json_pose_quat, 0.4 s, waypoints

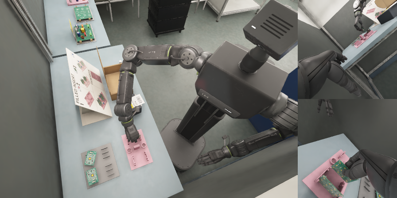R 417 -237 948, 3 5 -100, 37 93 6, 0, tips 13 33 104, 18 44 105, 4 44 105, -10 41 102, -23 41 92. L 241 129 904, 37 -28 -88, -75 47 -47, 81, tips 13 10 103, 18 -89 104, 3 -90 105, -11 -90 102, -24 -88 86. Base. Camera 611 -51 1839, -43 -28 -86, -64 77 7
{"right": {"position": [0.417, -0.237, 0.948], "rotation": [0.008, 0.186, 0.982, 0.028], "gripper": 0.000, "thumb": [0.013, 0.033, 0.104], "index": [0.018, 0.044, 0.105], "middle": [0.004, 0.044, 0.105], "ring": [-0.010, 0.041, 0.102], "little": [-0.023, 0.041, 0.092]}, "left": {"position": [0.241, 0.129, 0.904], "rotation": [0.101, -0.465, 0.852, -0.219], "gripper": 0.081, "thumb": [0.013, 0.010, 0.103], "index": [0.018, -0.089, 0.104], "middle": [0.003, -0.090, 0.105], "ring": [-0.011, -0.090, 0.102], "little": [-0.024, -0.088, 0.086]}, "base": [0.000, 0.000, 0.000]}

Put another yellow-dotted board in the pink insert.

{"right": {"position": [0.418, -0.238, 0.929], "rotation": [0.005, 0.191, 0.981, 0.031], "thumb": [0.013, 0.044, 0.100], "index": [0.017, 0.037, 0.103], "middle": [0.004, 0.043, 0.104], "ring": [-0.010, 0.040, 0.101]}}
